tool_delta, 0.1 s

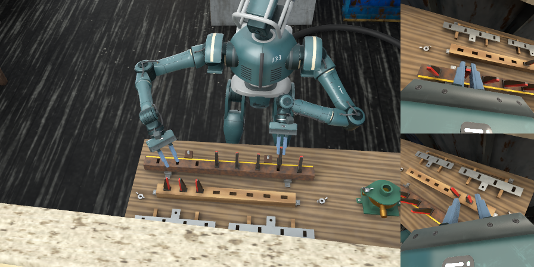R -214 1380 957, 38 70 -61, -85 0 -53, 36. L 240 1409 1006, -11 65 -75, -99 -1 14, 12. Base. Camera 1589, -5 78 62, 100 7 0

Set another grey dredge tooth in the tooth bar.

R500500500 L497502505502499500488 B500500500
